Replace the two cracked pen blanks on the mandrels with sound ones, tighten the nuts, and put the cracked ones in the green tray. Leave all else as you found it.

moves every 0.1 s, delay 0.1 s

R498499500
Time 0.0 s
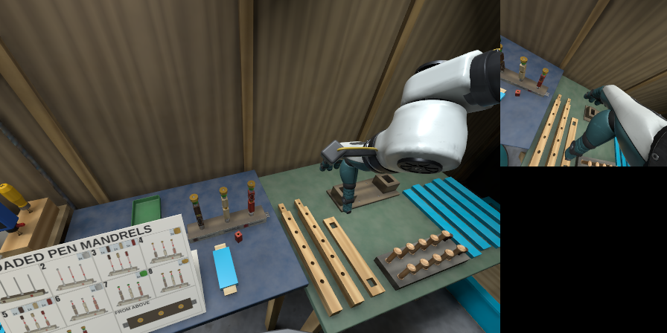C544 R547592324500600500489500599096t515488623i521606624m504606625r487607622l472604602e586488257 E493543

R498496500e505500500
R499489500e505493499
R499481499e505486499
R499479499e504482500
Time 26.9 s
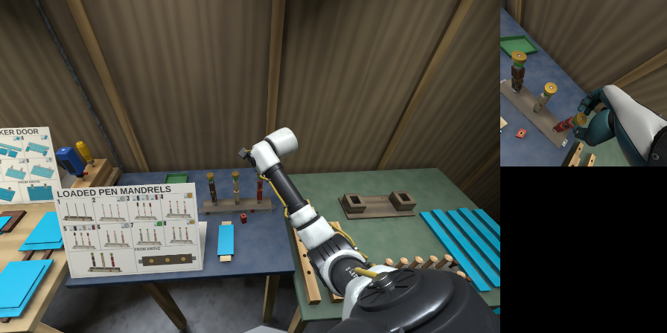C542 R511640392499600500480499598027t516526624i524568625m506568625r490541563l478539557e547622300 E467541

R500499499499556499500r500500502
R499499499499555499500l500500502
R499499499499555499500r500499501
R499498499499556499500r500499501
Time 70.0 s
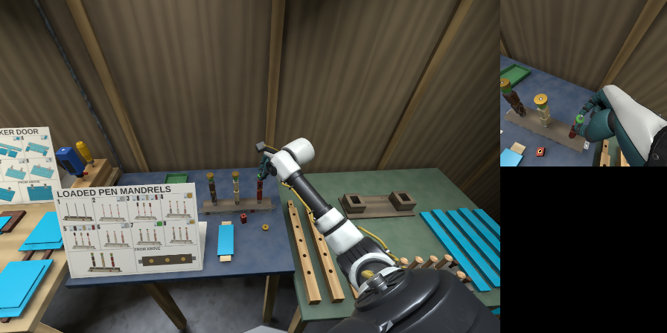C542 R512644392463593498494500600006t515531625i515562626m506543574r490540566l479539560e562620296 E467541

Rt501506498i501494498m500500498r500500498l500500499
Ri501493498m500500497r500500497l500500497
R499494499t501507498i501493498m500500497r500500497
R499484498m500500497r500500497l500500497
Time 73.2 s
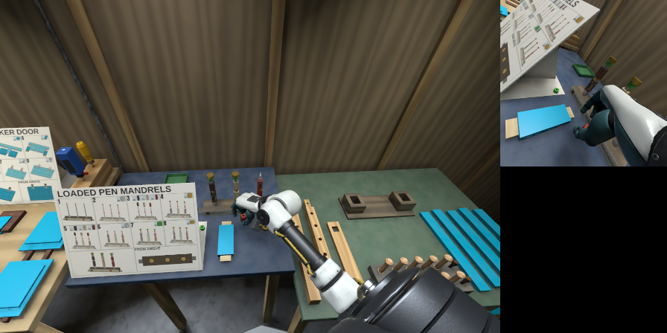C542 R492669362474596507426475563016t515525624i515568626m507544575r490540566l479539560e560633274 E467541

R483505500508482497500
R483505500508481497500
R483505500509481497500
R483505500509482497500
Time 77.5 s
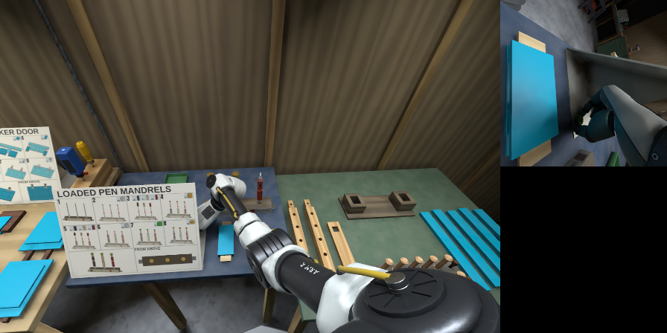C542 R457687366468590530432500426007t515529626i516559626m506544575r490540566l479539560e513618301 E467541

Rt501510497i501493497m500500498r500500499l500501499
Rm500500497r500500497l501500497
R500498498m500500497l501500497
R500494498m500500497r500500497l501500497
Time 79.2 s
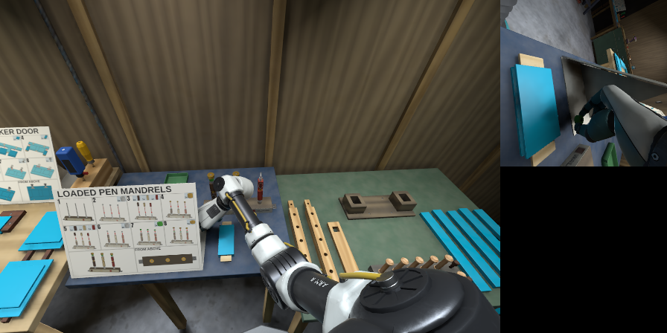C542 R464681363472590533424500435005t515531625i516559626m507544567r490542559l478541554e523627292 E467541

R540493484500520500500
R540493484500520500500
R540493484500520500500
R540494484500520500500
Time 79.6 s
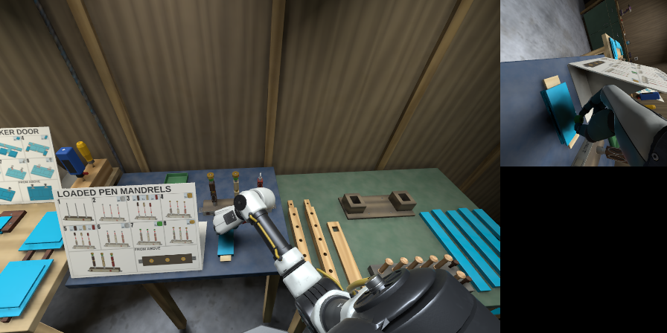C542 R480679357482590540409500458005t515531625i516559626m507544567r490542559l478541554e542634279 E467541

R540494484500520500500
R539495484500519500500
R537497485500519500500
R534501487500520500500
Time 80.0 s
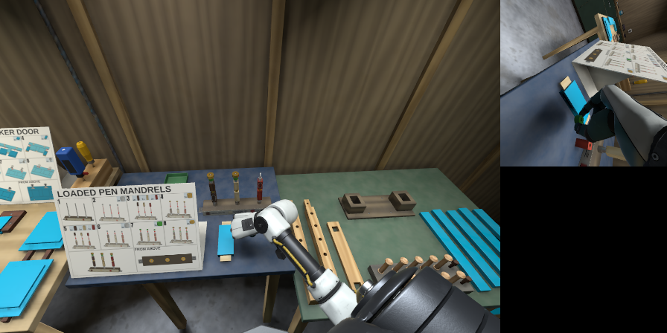C542 R498677350494590543401500487005t515531625i516559626m507544567r490542559l478541554e564633265 E467541

R529506489501519500500
R519515492501516500500
R510522496500512499500
R503523498500507499500
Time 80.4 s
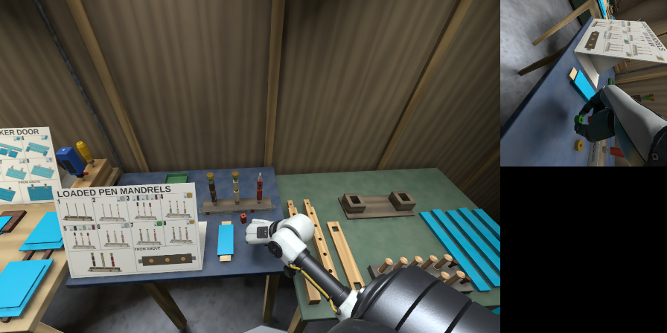C542 R509679347503590544400499509005t515531625i516559626m507544567r490542559l478541554e570631257 E467541

R500518500
R499510500
hold
hold
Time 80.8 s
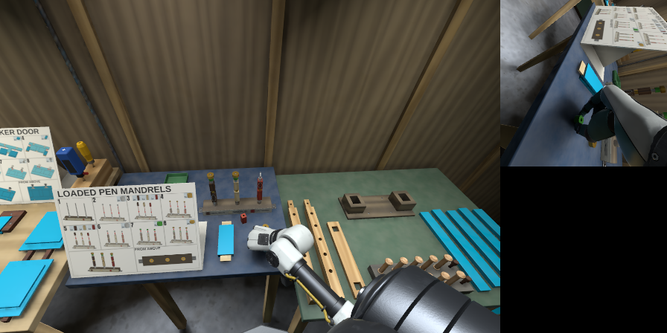C542 R510687346507590543401500515005t515531625i516559626m507544567r490542559l478541554e567633254 E467541

hold
hold
R499499500
R498500501
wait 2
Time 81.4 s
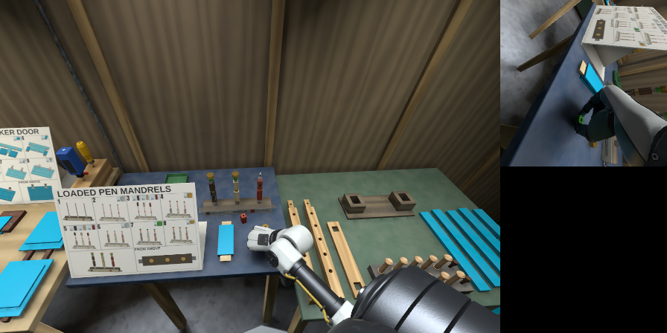C542 R510688347507590544401500515005t515531625i516559626m507544567r490542559l478541554e566634254 E467541

hold
Rt501506499i500495499
Rt500502500i500498500
Rt500499500i500501500
Rt500497500i500503500
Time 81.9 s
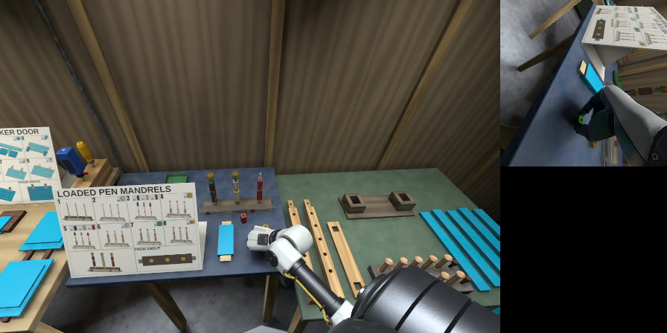C542 R510688347507590544401500515006t515531625i516559626m507544567r490542559l478541554e566634254 E467541

Rt500495499i500505499
Rt500493499i499509499m500499503r500500502l500500502
Rt500497500i499506500m500498504r500500503
Rt500499500m500499504r500501503
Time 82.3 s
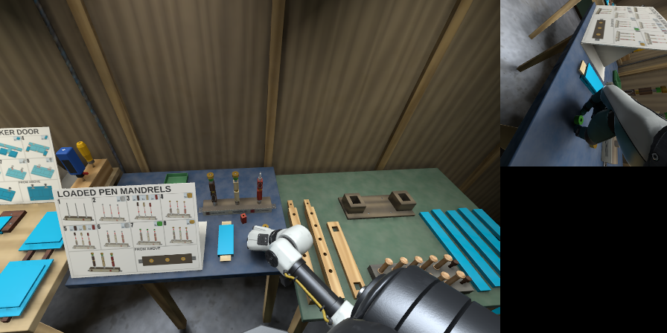C542 R510688347507590544401500515015t515525624i515566625m507543569r490542560l478541555e566634254 E467541

R499497500t500501500r500500502l500500502
R499488500499502500500m500500502r500500502
R499478502497505501500m500500502l500500502
R499471507494510503500r500500502
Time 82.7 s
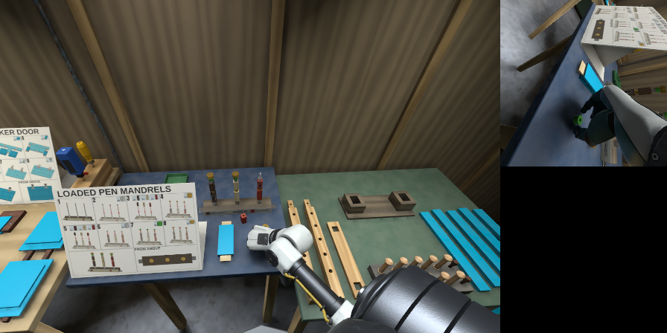C542 R510686347507590543401500516015t515525624i515568626m507543572r490542563l478541557e566633254 E467541

R499469512492514505500m499501502r500499501l500499501
R500469518492516506500r500499501
R500471521492517507500r500499501
R500472522492517507500l501499501
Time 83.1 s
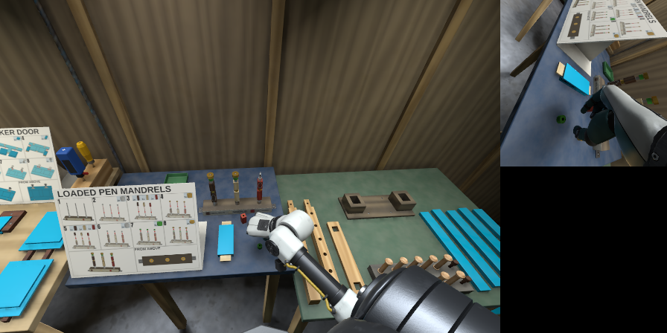C542 R510674352508594532406496535015t515525624i515568626m506543574r490541565l478540558e570631263 E467541

R500472523492517508500
R500472524492517508500
R501473525492517508500
R500474525492516508500
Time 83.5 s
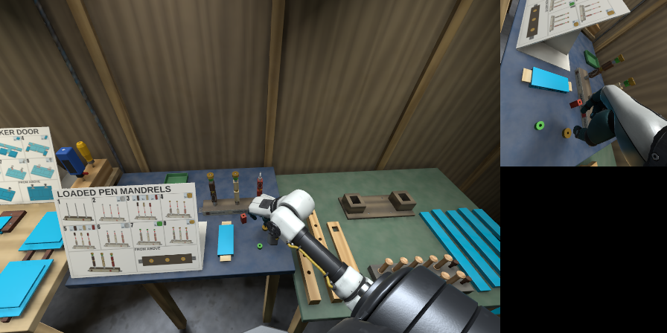C542 R510664359504598521416491554015t515525624i515568626m506543574r490541566l479539559e571629271 E467541

R501474525492516508500
R500473525493517508500
R501473525493517508500
R501473524493517508500
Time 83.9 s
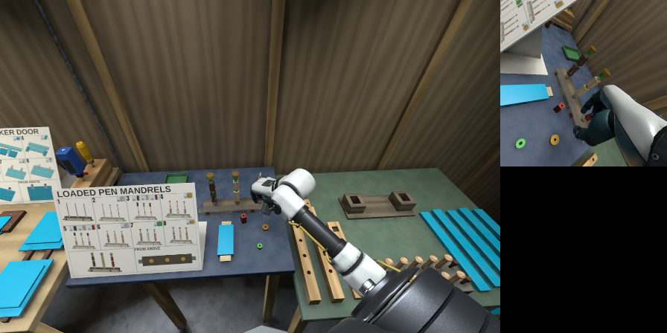C542 R511655369496599510432490573015t515525624i515568626m506543574r490541566l479539559e571625281 E467541

R501473524492517508500
R501473524492517508500
R501474524493516508500
R501476523493516508500
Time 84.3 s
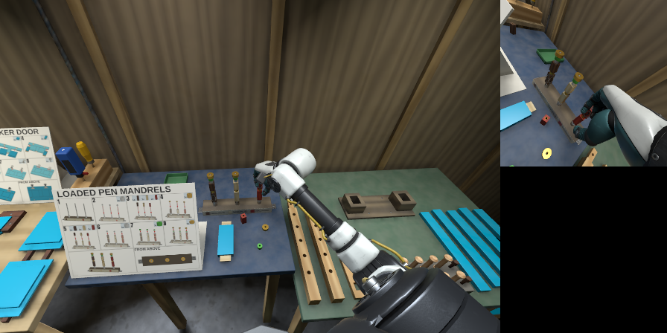C542 R511643380485599501455492589015t515525624i515568626m506543574r490541566l479539559e568620293 E467541

R501478522493517508500
R501481520494517509500
R501486518495517509500
R502496514495516509500
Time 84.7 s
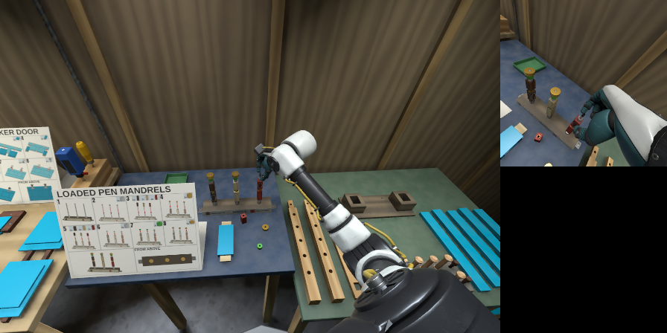C542 R511636387474597497474496597015t515525624i515568626m506543574r490541566l479539559e565618298 E467541

R501506510496515508500
R500518504498510506500
R500526501
R500525499500501500500
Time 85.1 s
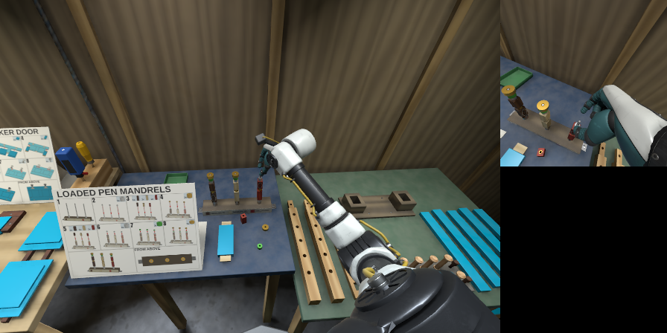C542 R512638392463593498494500600015t515525624i515568626m506543574r490541566l479539559e563619298 E467541

R500519498
R499510498
hold
hold
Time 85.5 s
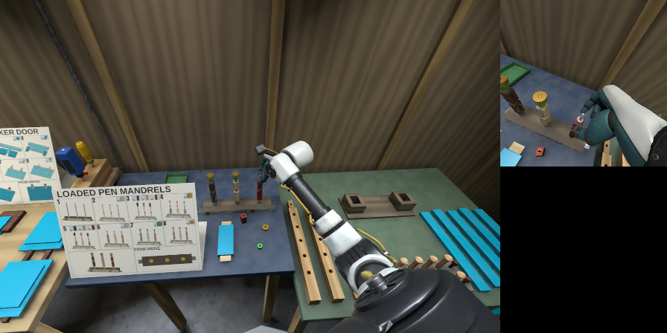C542 R512647392463593498494500600015t515525624i515568626m506543574r490541566l479539559e561621296 E467541

hold
hold
R500498499
R500497499
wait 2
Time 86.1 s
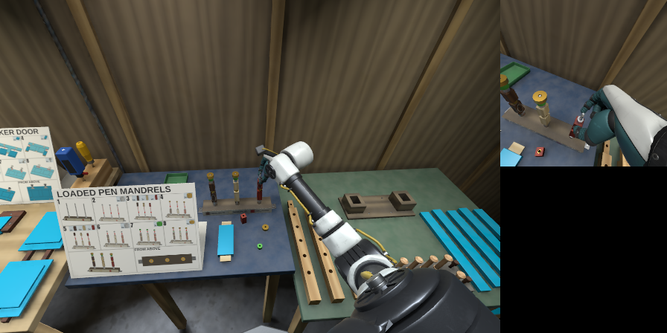C542 R512647392463593498494500600015t515525624i515568626m506543574r490541566l479539559e561621296 E467541

hold
Rt500505500i500493500
hold
Rt501505500i501493500
Rt500505500i501493500
Rt500504500i501493500
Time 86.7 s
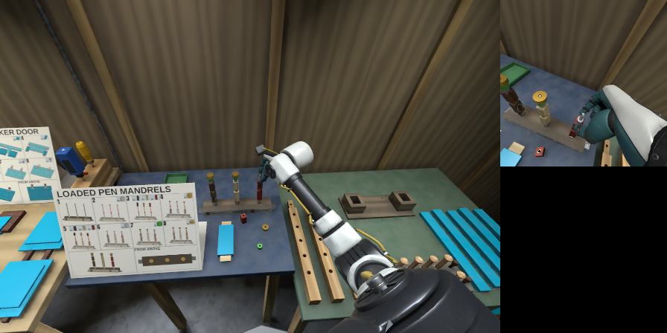C542 R512646392463593498494500600006t515531624i516561626m506543574r490541566l479539559e561621296 E467541

Rt500505500i501493500
Rt500502499i500495498
Rt500504498i501493497m500500498r500500499l500500499
R500494498i501494497m501500497r500500497l500500498
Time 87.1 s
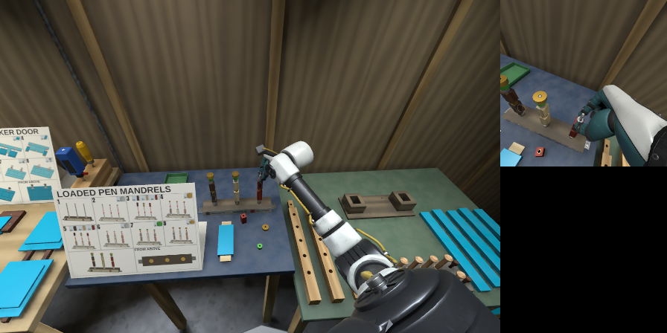C542 R512646392463593498494500600002t515533625i516557627m506543574r490541566l479539559e561621296 E467541

R500484498t501505499i501495498m501500497l500500497
R500474497i501496498m500500497r500500497
R499468497
R502475490i500497498m500500498r500501498l500501499
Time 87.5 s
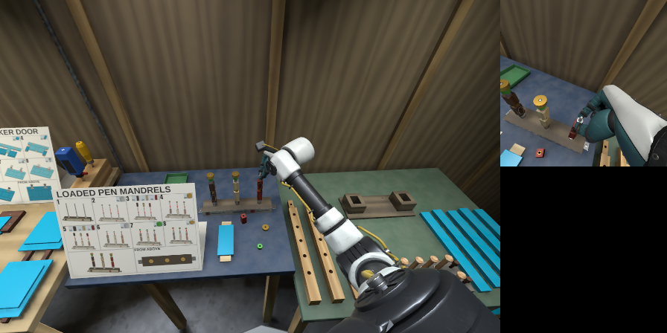C542 R512640392463593498495500600002t515532625i516555626m506544570r490540562l478539556e563619297 E467541

R506488479t500505499i500496498
R510506468t500506499i501496499
R512523462
R510527467t500506499i500498499
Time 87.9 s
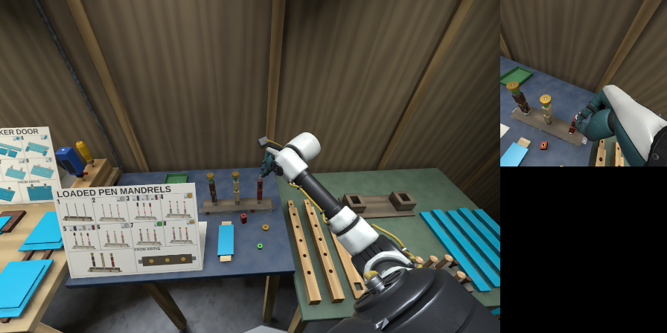C542 R514637385463593498495500600000t516536624i517548625m507543569r490541561l478540555e572617294 E467541

R505516481t500506499
Rt500506499
hold
Ri500499500l501500500
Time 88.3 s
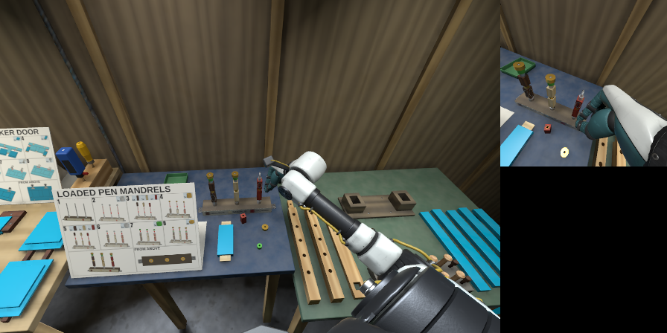C542 R516644377463593498494500600000t515537625i517548624m507543569r490541561l478540555e579617287 E467541

hold
Rt500505499i500499500m500500501r500500501
Rt500505499i501497499
R498495502t500503499i500498499l500500501
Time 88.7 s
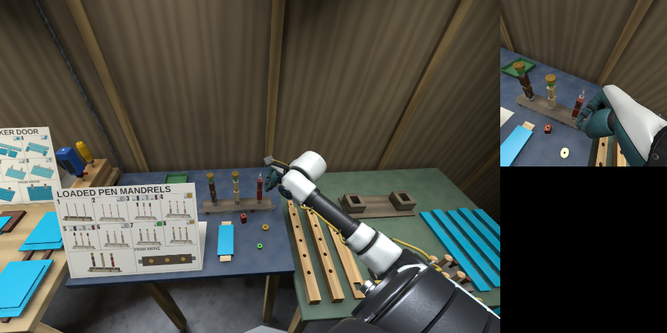C542 R517644377463593498494500600000t515539624i517551625m507543569r490541561l479540555e580616287 E467541

R496490508t500497500i499506501m500500502r500500502l500500502
R492482518t500489500i498514501m500500504l500499503
R489475529t500487500i499515500m500500504r500500502l500499503
R487479533t500491500r500500502
